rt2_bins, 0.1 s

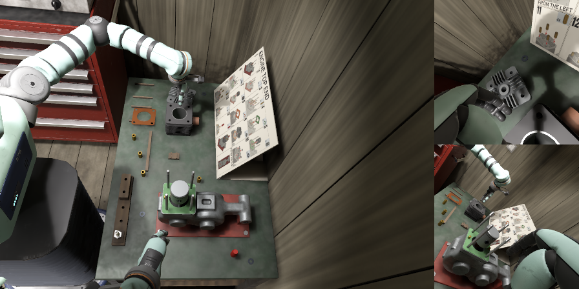R 475 -184 1081, 8 19 -98, 37 91 21, 49, tips 12 -3 105, 13 82 105, 6 37 62. L 509 407 892, 0 -40 -92, 0 -92 40, 46, tips 13 -10 105, 17 -69 105, 3 -69 105. Base. Camera 512 -331 1797, 12 51 -85, 99 -2 13

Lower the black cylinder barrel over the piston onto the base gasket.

0 128 128 128 128 128 128 99 128 128 128 128 128 128 128 128 128 128 128 124 128 128 128 111 128 128 128 128 128 128 128 128 128 128 128 128
